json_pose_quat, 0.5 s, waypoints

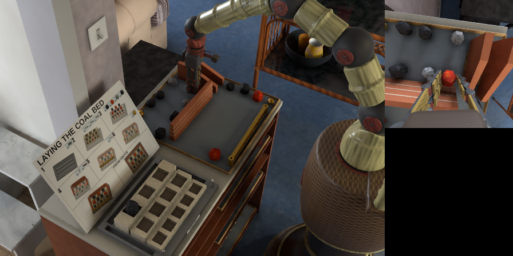R 679 -251 62, 0 0 -100, -8 -100 0, 41. Base. Camera 297 1135 1369, 18 -65 -73, -96 -28 1
{"arm": {"position": [0.679, -0.251, 0.062], "rotation": [0.001, 0.999, -0.042, -0.001], "gripper": 0.041}, "base": [0.000, 0.000, 0.000]}

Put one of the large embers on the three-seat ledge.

{"arm": {"position": [0.679, -0.212, 0.162], "rotation": [0.001, 0.999, -0.042, -0.003], "gripper": 0.031}}
